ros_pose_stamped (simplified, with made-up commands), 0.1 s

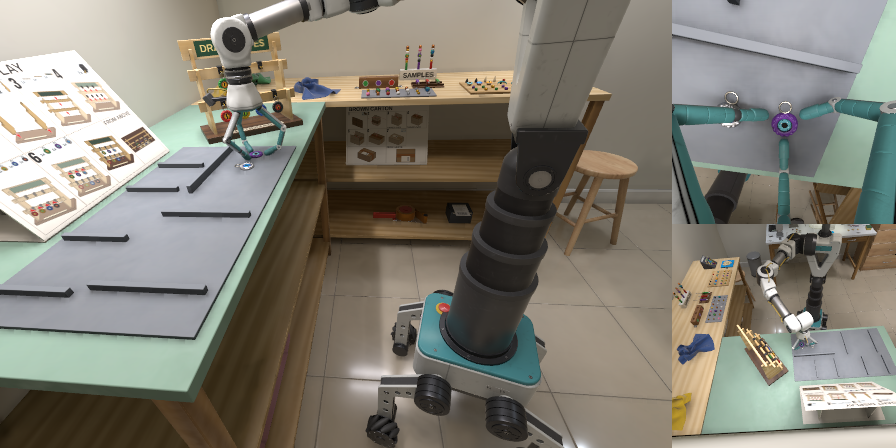R 636 -40 806, 0 0 -100, -7 -100 0, 46, tips 0 -29 167, 26 15 168, -26 15 168. Base. Camera 145 608 1143, 31 -75 -58, -93 -35 -5
pose: {position: {x: 0.6362, y: -0.0401, z: 0.8057}, orientation: {x: 0.999, y: -0.034, z: 0.000, w: 0.000}}
gripper: {position: 0.0458}
thumb: {thumb_x: 0.0000, thumb_y: -0.0288, thumb_z: 0.1674}
index: {index_x: 0.0257, index_y: 0.0146, index_z: 0.1678}
middle: {middle_x: -0.0256, middle_y: 0.0147, middle_z: 0.1679}
base: {forward: 0.0000, left: 0.0000, turn_left: 0.000}

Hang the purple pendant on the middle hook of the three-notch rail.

pose: {position: {x: 0.6365, y: -0.0408, z: 0.8040}, orientation: {x: 0.999, y: -0.034, z: 0.000, w: 0.001}}
gripper: {position: 0.0373}
thumb: {thumb_x: 0.0000, thumb_y: -0.0233, thumb_z: 0.1674}
index: {index_x: 0.0202, index_y: 0.0121, index_z: 0.1678}
middle: {middle_x: -0.0201, middle_y: 0.0117, middle_z: 0.1679}
base: {forward: 0.0000, left: -0.0001, turn_left: 0.000}
